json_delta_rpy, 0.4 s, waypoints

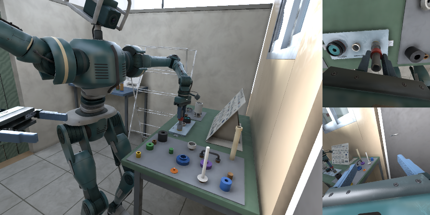R 320 -362 264, 82 57 -4, 57 -82 0, 110. L 343 326 105, 0 -1 -100, -12 -99 1, 31. Base. Camera 759 -517 458, -53 79 -31, 82 57 7

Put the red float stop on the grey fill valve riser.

{"right": {"position": {"x": -0.2, "y": 0.5, "z": 0.0}}, "left": {"position": {"x": 0.7, "y": -0.8, "z": -33.3}, "rotation": {"roll": 0.2, "pitch": -0.1, "yaw": 0.0}, "grip": 0.00}}
